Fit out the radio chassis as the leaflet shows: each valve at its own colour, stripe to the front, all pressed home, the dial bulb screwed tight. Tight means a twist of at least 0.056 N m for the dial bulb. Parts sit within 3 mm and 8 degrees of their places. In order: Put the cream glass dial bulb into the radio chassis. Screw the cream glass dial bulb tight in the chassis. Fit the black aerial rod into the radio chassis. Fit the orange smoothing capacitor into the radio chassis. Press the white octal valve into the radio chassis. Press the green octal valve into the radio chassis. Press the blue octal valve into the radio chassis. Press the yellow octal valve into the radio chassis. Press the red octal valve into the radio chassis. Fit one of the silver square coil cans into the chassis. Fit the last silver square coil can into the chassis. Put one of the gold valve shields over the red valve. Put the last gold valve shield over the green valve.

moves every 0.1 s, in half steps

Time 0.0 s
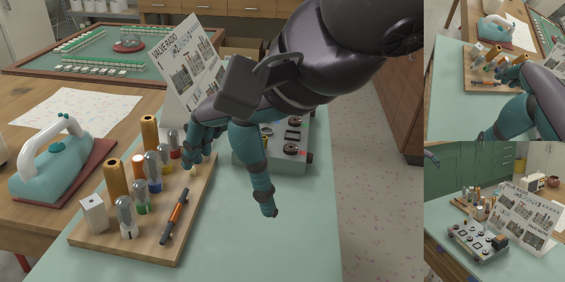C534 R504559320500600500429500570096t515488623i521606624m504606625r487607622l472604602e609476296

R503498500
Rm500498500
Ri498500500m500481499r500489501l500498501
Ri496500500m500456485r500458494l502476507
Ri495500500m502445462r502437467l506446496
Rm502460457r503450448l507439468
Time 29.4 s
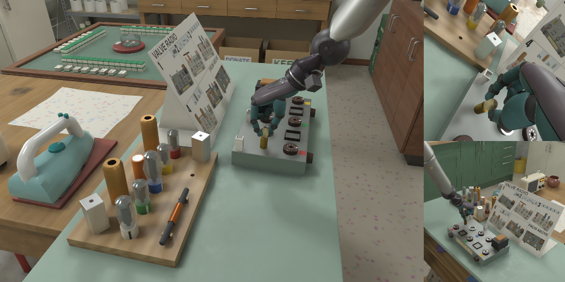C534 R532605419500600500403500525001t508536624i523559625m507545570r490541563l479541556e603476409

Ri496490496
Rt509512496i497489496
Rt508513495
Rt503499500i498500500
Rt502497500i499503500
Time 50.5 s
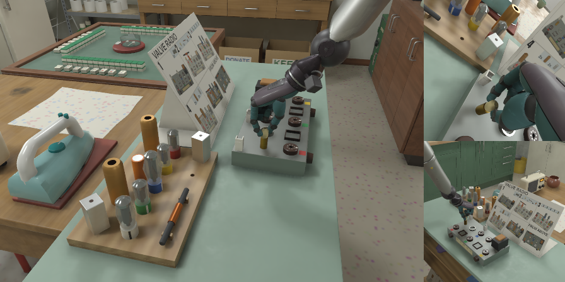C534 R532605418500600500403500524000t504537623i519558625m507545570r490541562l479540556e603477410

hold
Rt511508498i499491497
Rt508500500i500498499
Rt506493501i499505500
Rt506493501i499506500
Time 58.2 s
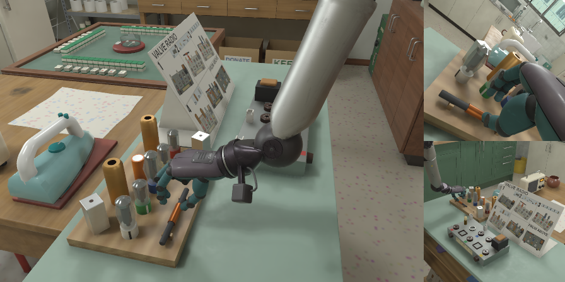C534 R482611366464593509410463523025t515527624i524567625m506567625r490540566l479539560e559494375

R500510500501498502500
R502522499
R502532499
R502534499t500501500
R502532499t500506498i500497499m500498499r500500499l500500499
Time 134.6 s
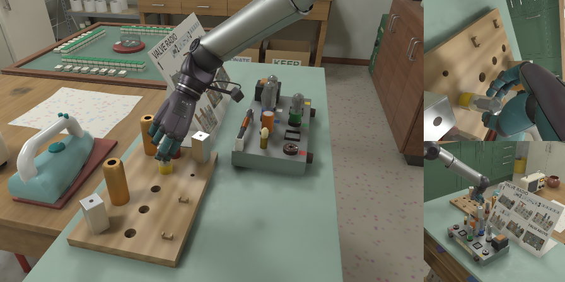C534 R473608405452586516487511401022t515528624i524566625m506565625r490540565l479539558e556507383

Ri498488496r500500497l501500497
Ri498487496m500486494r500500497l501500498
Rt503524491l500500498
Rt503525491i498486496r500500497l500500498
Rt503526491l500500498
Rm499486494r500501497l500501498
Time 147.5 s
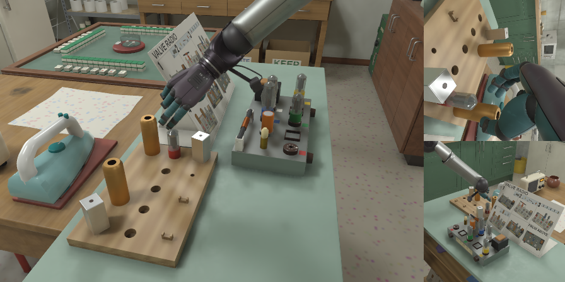C534 R477596420444579526457500410039t515520624i524574625m507574625r490540566l479539560e564495388

R498510496
hold
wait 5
R503498501
hold
hold
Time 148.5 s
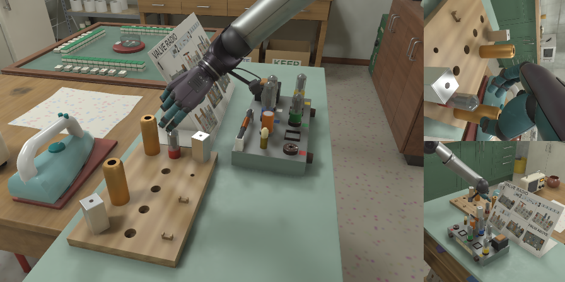C534 R477597420443578526459500409039t515520624i524574625m507574625r490540566l479539560e563497388

R503514501
R503530501
R503546501
R503550501
R503546501t500507499i499496499m500497499r500500499l500500499e494534516
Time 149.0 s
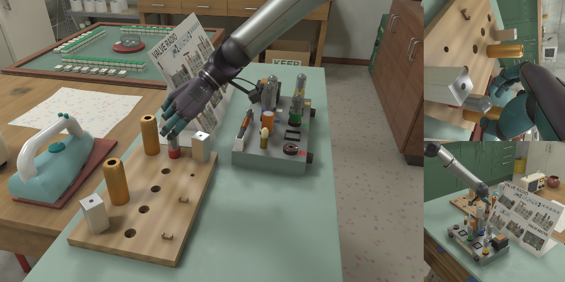C534 R477604420443578526459500409039t515520624i524574625m507574625r490540566l479539560e562501390

R504538498t500501500i500499500m500499500r499500500l501500500e498526514
R504524498t501509499i499496499m500496499r500500499l500500499
Rt500498500i500501500m500501500r500500501l500500501
Ri500500501m500500501
Rt499501501i501497501m500496501
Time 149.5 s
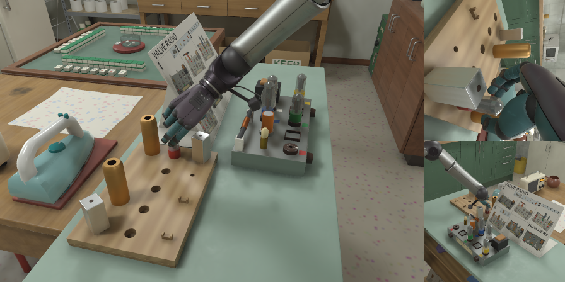C534 R477608420443578526459500409034t515523624i523572626m507572625r490540566l478539560e562504392

Rt500503501m500496500
Ri500494500m500494500
Rt500505500i500494500m500495500
Rt500505500i500494500m500495500
Rt500502499i500498499m500499499
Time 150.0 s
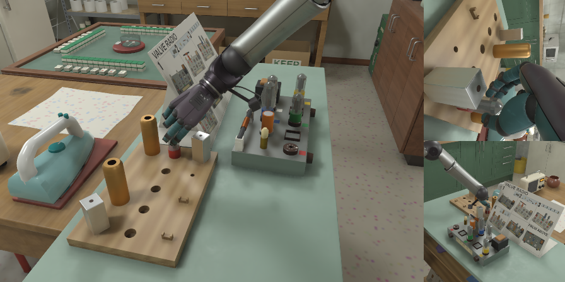C534 R477608420443578526459500409024t515526625i524565626m507566626r490540566l478539560e562504392

Rt501513497i499494498m499495498r500500498l501500498
Rt503524492i498489496m499490495r500500497l501500497
Rt503531488i497486495m499486494r500500497
Rt503529489i497485495r500500497l501500497
Ri498484495m500485494r500500497
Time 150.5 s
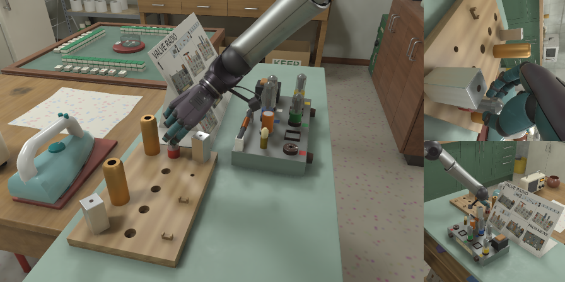C534 R477608420443578526459500409021t515529624i523565625m506565625r490540562l479539556e562504392

Rr500500497l501500497
Rr500500497
Rt503529489l500500498
Rr500501497l500501498
R502488499
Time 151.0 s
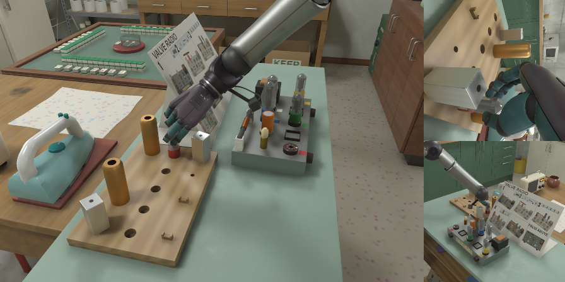C534 R477608420443578526459500409021t515529624i525564625m507565625r490540558l479540553e562504392

R502468499
R507452490500508500500t504529489r499501499l500501499
R520450471502520499500
R538458443502530499500
R559468413502532499500r500501499l500501499
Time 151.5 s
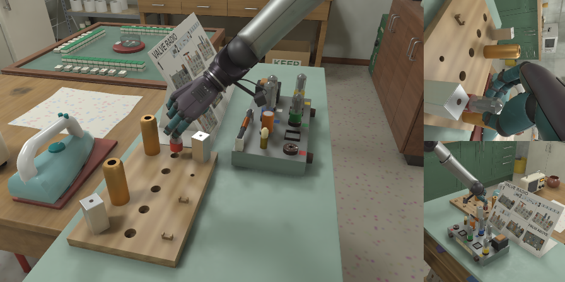C534 R480601415446578532449500414021t515529624i525564625m507565625r490541557l479541552e564494388

R577474400500536500500
R592478403502540499500
R607480422501546497500t505529489r500502499
R623482447501548497500
R635480477501548497500
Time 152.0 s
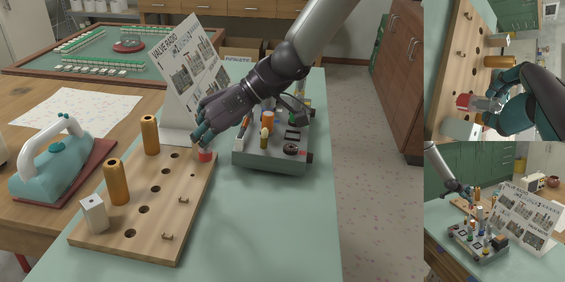C534 R500596400458578546427501432021t515528624i525564625m507565625r490543556l478542551e572476376

R640478503501546497500
R640476526502544499500
R639476539502542499500
R638476546502538499500
R635478550502536499500
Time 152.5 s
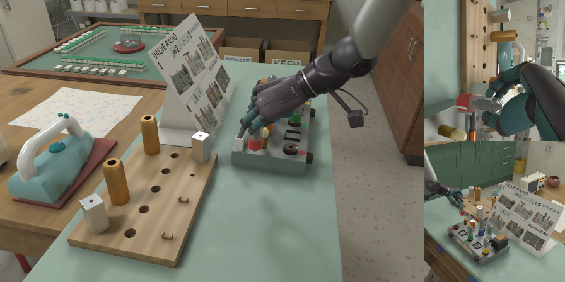C534 R528592405473578557410501456021t515528624i525564625m507565625r490543556l478542551e580466368

R630480548502534499500
R620486546502536499500
R594496536502534499500
R559508523500528500500
R529516511499518498500
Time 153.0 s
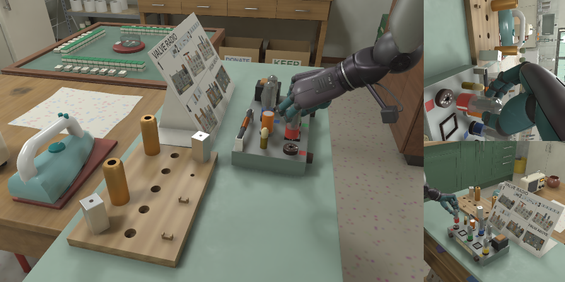C534 R548591413487577562403502477021t515528624i525564625m507565625r490543556l478542551e584463369

hold
hold
R503500501502502499500
hold
hold
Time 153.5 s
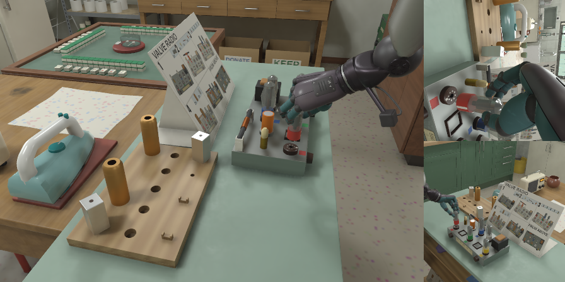C534 R549592413489577563402503480021t516528624i525564625m507565625r490543556l478542551e582464368

hold
R501506497497500503500
R503512497496500506500
R503516497496500506500
R502516499
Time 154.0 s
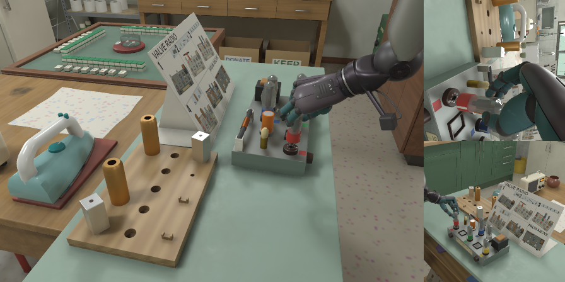C534 R549593413488578561402500480021t516528624i525564625m507565625r490543556l478542551e581465370

R502512499
R502510499
R502510499
R502508499
R502508499
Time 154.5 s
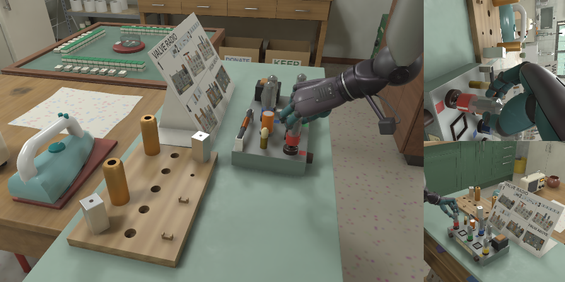C534 R549595413487578561402499480021t515528624i525564625m507565625r490543556l478542551e579467371

hold
hold
Rt506530488m498486495
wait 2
R503498501
R503492501
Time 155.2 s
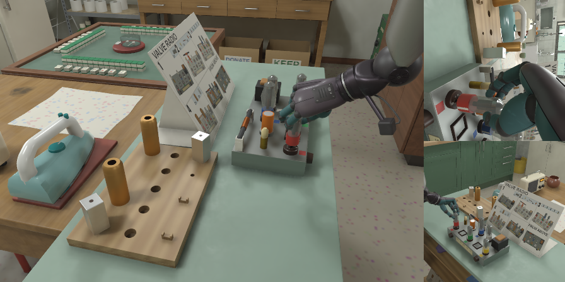C534 R549595413487578561402499480020t514529624i524564625m506565625r490543556l478542551e579468371

R501492502496504502500
R498494501495508503500
R499498498495508504500
R499504498
R502508499
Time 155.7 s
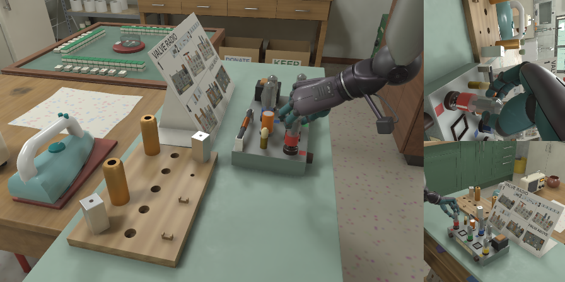C534 R548595413488579560401497484021t516529624i524564626m506565625r490543556l478542551e579467371

R502510499498500501500
hold
R503508501
R503508501
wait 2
R503500501
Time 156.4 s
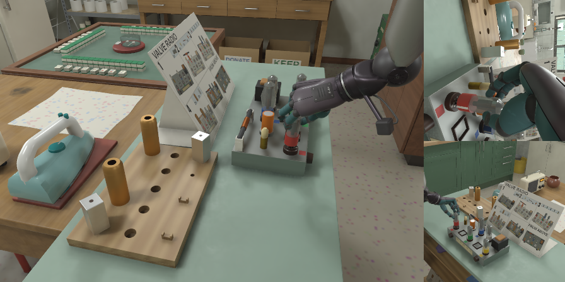C534 R548595413487579560401497484020t515529624i524564626m505565625r490543556l478542551e579468371

R503492501
R503492503500498496500
R503494503500498496500
R503498503
R503504501
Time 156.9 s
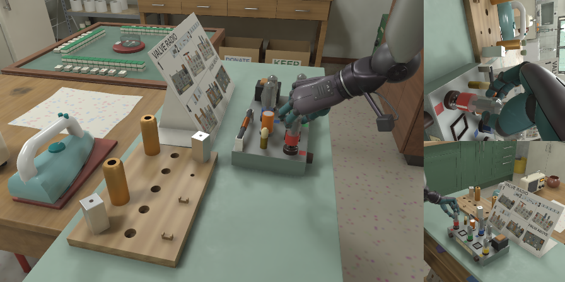C534 R548595413489580559402499483021t516529624i524564626m506565625r490543556l478542551e580466371

R503510501t503529488i497484494
R500510500
R502508499
hold
hold
